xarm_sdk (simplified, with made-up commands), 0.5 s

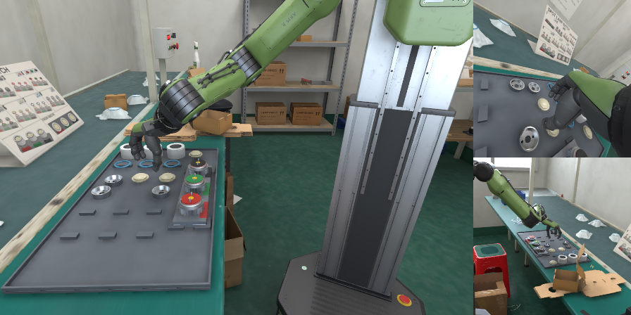R 332 -563 848, -8 -18 -98, -27 -94 20, 48, tips 15 15 124, 24 79 126, 6 79 126, -10 40 66. Base. Camera 812 -117 1150, -83 -36 -43, -40 92 1
arm.set_servo_cartesian([332.2, -563.4, 848.3, 168.6, 1.5, -16.3])
arm.set_gripper_position(429)
arm.move_thumb(14.9, 15.1, 124.5)
arm.move_index(23.6, 78.6, 125.5)
arm.move_middle(6.4, 78.5, 125.6)
arm.move_ring(-9.7, 40.2, 66.1)
base.move(0.0, 0.0, 0.0)

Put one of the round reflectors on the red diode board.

arm.set_servo_cartesian([348.4, -653.0, 822.0, 173.0, 1.5, -34.8])
arm.set_gripper_position(430)
arm.move_thumb(14.9, 15.0, 124.5)
arm.move_index(23.6, 78.8, 125.6)
arm.move_middle(6.3, 79.0, 125.5)
arm.move_ring(-9.7, 40.2, 66.2)
